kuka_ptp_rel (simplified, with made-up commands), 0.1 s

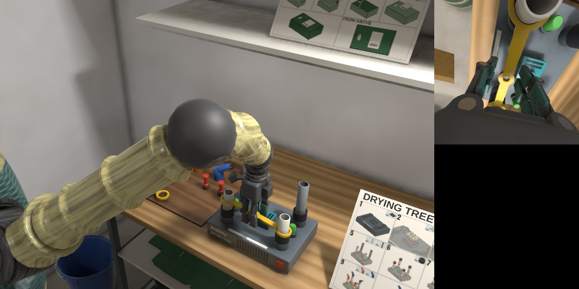R joints 157 45 -1 111 -55 -52 -69, 632 -499 132, 0 -1 -100, 100 -5 0, 46. Torso joints 592. Camera -209 -933 988, 70 47 -54, 56 -83 0

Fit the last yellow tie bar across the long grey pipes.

PTP_REL {A1 0.97, A2 -0.64, A3 0.47, A4 -0.04, A5 1.08, A6 -1.15, A7 -0.13}
